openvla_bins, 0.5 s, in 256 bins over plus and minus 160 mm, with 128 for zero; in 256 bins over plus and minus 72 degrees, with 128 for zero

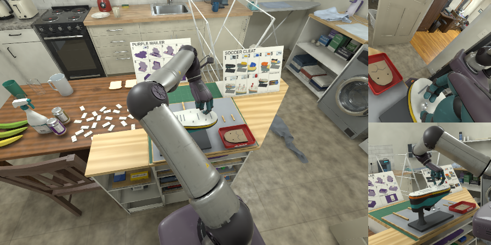R 87 -64 759, 1 65 76, 54 63 -55, 22, tips 15 27 124, 23 64 124, 7 65 125, -10 41 60, -22 40 55. Base. Camera 769, 0 -65 -76

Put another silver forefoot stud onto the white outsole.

136 109 124 128 79 71 81 128 128 128 128 128 128 128 129 128 128 128 130 128 128 129 128 128 128
